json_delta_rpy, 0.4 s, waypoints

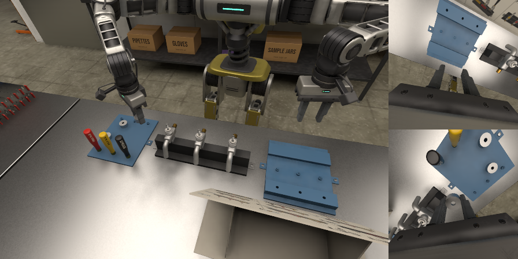R 492 -214 989, 0 -1 -100, -47 -88 1, 33. L 378 313 1056, 0 0 -100, 29 -96 0, 40. Base. Camera 896 223 1498, -60 -33 -73, -40 91 -8

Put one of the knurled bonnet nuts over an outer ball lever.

{"right": {"position": {"x": -9.5, "y": 139.4, "z": 49.0}, "rotation": {"roll": 0.0, "pitch": 0.1, "yaw": 0.1}, "grip": 0.21}, "left": {"position": {"x": 0.1, "y": 0.0, "z": 0.2}, "rotation": {"roll": -0.1, "pitch": 0.0, "yaw": 0.0}}}
